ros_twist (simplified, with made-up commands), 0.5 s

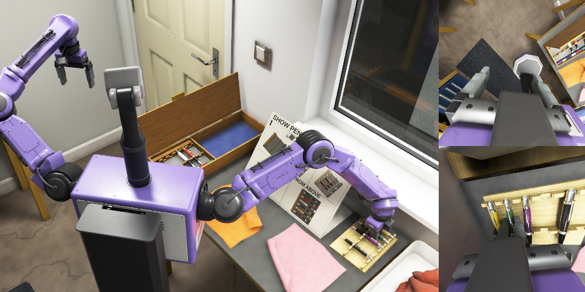R 297 -739 33, 14 -11 -99, -78 61 -17, 13. L 463 361 424, -1 0 -100, 0 -100 0, 94. Base. Camera -761 -372 1309, 74 13 -66, 18 -98 0

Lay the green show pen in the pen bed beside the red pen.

right_twist: {linear: {x: -0.082, y: 0.090, z: 0.126}, angular: {x: 0.05, y: 0.09, z: 0.32}}
right_gripper: {position: 0.008}
left_twist: {linear: {x: 0.000, y: 0.000, z: 0.000}, angular: {x: 0.00, y: 0.00, z: 0.00}}
left_gripper: {position: 0.094}
cmd_vel: {linear: {x: 0.000, y: 0.000}, angular: {z: 0.000}}
